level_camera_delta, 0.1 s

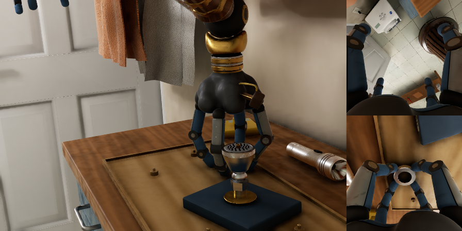R 91 329 866, 0 100 0, -91 0 42, 56, tips 0 -36 179, 38 0 179, 0 39 180, -37 -1 179. L -407 8 1304, 7 100 -2, 46 -5 -89, 195, tips 0 110 179, 110 0 179, 0 -110 179, -110 0 179. Camera 355, -2 26 97, 100 7 0

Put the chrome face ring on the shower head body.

R501502499500500499482t500515494i481500491m500482492r520501491 L501500500
